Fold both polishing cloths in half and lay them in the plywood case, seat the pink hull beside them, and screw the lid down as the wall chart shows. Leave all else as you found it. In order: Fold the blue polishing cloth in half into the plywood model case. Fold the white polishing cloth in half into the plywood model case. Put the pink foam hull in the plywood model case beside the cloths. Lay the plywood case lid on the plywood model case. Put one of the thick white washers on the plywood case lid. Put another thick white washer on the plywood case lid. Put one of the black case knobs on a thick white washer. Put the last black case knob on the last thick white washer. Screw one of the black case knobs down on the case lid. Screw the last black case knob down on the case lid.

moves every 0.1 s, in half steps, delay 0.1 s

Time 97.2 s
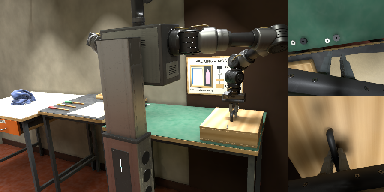C513 R616608562500600500414500550014e647507520 L468589683500600500421500438022e414493684

R500502500499500498526
hold
hold
hold
hold
hold
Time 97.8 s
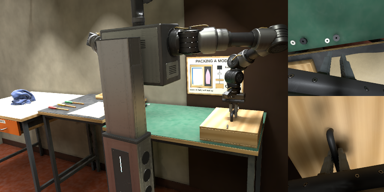C513 R616608562501600500414500550014e647507521 L468589683500600500421500438022e414493684

hold
hold
hold
hold
R500494500 L508506509500486500518
R500482500 L523518528499462498500
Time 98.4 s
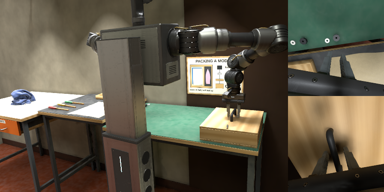C513 R616609563501600500414501550040e647507521 L468589684500600500422500438022e414493684

R500472500 L535530546498438497500
R501466502 L543538558497424495500
R501460502e499472496 L548540562497416495500
R504454502e499466496 L549542563498414494500
R507454503 L551540562500414493500
